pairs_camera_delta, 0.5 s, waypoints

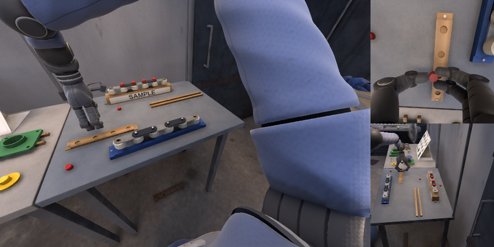R -364 1 510, -1 77 64, 44 58 -68, 9, tips 0 -17 158, 15 15 160, -15 13 159. Base. Camera 384, 0 -77 -64

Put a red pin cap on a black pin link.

position x=+129 y=+18 z=-59 rotation rx=-0.5 ry=+0.4 rz=-0.5 grip=-9 thumb thumb_x=+0 thumb_y=+2 thumb_z=-1 index index_x=+0 index_y=-4 index_z=-2 middle middle_x=+0 middle_y=-1 middle_z=-1 | base forward=+0 left=+0 turn_left=+0.0
